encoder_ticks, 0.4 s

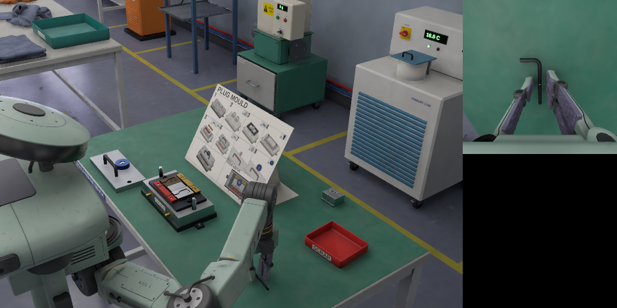R joints 83 104 -76 119 -71 96 -44, 600 -144 18, 0 0 -100, 99 -12 0, 24. Torso joints 506. Base. Camera -38 -960 984, 48 72 -50, 83 -56 0
2994,3227,1187,3406,1239,3136,1542,24,506,0,0,2048

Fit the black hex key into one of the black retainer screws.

2994,3226,1184,3407,1237,3134,1542,0,506,0,0,2048
